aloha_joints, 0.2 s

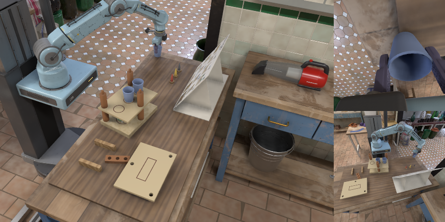R joints -54 61 6 63 -24 66 42, 421 558 68, 0 0 -100, 2 -100 0, 49. Torso joints 513. Base. Camera 1038 -972 1049, -25 69 -68, 93 37 4
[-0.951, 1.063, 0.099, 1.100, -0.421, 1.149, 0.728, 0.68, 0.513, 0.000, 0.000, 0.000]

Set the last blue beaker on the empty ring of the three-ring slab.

[-0.930, 1.008, 0.115, 1.110, -0.449, 1.205, 0.625, 0.60, 0.513, 0.000, 0.000, 0.000]
